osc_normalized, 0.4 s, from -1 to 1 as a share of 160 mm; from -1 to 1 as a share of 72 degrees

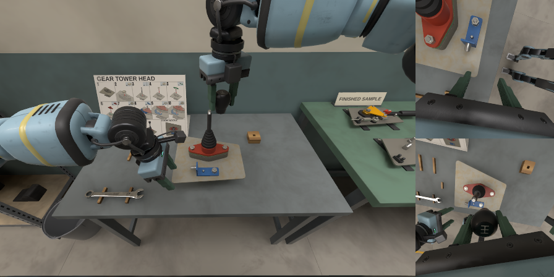R 556 -39 1095, -1 2 -100, 42 -91 -2, 49. L 435 111 915, 2 -26 -96, -100 -5 -1, 60. Base. Head 0 46. Camera 184 0 1336, 70 0 -72, 0 -100 0

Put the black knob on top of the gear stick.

[-0.009, 0.122, -0.007, -0.002, 0.002, 0.000, 0.21, 0.000, 0.000, 0.000, 0.000, 0.000, 0.000, -0.09, 0.000, 0.000, 0.000, 0.000, 0.000]
